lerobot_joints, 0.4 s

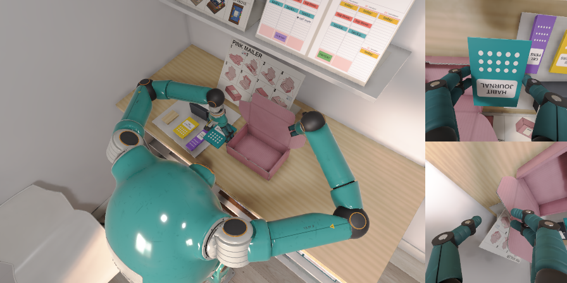R joints 80 61 -45 106 72 -79 -85, 574 -147 254, 48 25 -84, -76 60 -25, 50, tips 0 -34 145, 12 33 147, -12 33 147. L joints 74 57 -55 116 81 -97 -19, 417 160 119, 0 0 -100, 1 100 0, 85, tips 0 53 146, 12 -49 147, -12 -49 147. Torso joints 460. Base. Camera -91 -382 1190, 35 42 -84, 66 -74 -9
{"right_j1.pos": 80.2, "right_j2.pos": 60.5, "right_j3.pos": -44.9, "right_j4.pos": 105.9, "right_j5.pos": 71.9, "right_j6.pos": -79.3, "right_j7.pos": -85.4, "right_grip.pos": 40, "right_thumb_x.pos": 0.0, "right_thumb_y.pos": -34.4, "right_thumb_z.pos": 145.3, "right_index_x.pos": 11.5, "right_index_y.pos": 33.2, "right_index_z.pos": 146.7, "right_middle_x.pos": -11.5, "right_middle_y.pos": 33.0, "right_middle_z.pos": 146.6, "left_j1.pos": 73.9, "left_j2.pos": 56.7, "left_j3.pos": -54.8, "left_j4.pos": 115.9, "left_j5.pos": 81.1, "left_j6.pos": -96.8, "left_j7.pos": -18.5, "left_grip.pos": 67, "left_thumb_x.pos": 0.0, "left_thumb_y.pos": 53.4, "left_thumb_z.pos": 145.7, "left_index_x.pos": 11.5, "left_index_y.pos": -48.7, "left_index_z.pos": 146.7, "left_middle_x.pos": -11.5, "left_middle_y.pos": -48.8, "left_middle_z.pos": 146.8, "t1.pos": 459.9, "forward.pos": 0.0, "left.pos": 0.0, "turn_left.pos": 0.0}

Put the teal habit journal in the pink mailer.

{"right_j1.pos": 80.1, "right_j2.pos": 60.5, "right_j3.pos": -44.9, "right_j4.pos": 105.9, "right_j5.pos": 71.9, "right_j6.pos": -79.2, "right_j7.pos": -85.4, "right_grip.pos": 40, "right_thumb_x.pos": 0.0, "right_thumb_y.pos": -34.6, "right_thumb_z.pos": 145.3, "right_index_x.pos": 11.5, "right_index_y.pos": 33.3, "right_index_z.pos": 146.7, "right_middle_x.pos": -11.5, "right_middle_y.pos": 33.1, "right_middle_z.pos": 146.5, "left_j1.pos": 80.8, "left_j2.pos": 41.0, "left_j3.pos": -58.5, "left_j4.pos": 100.1, "left_j5.pos": 77.7, "left_j6.pos": -97.6, "left_j7.pos": -17.5, "left_grip.pos": 56, "left_thumb_x.pos": 0.0, "left_thumb_y.pos": 40.9, "left_thumb_z.pos": 145.8, "left_index_x.pos": 11.5, "left_index_y.pos": -38.2, "left_index_z.pos": 146.8, "left_middle_x.pos": -11.5, "left_middle_y.pos": -38.2, "left_middle_z.pos": 146.8, "t1.pos": 459.9, "forward.pos": -0.1, "left.pos": -0.2, "turn_left.pos": 0.0}
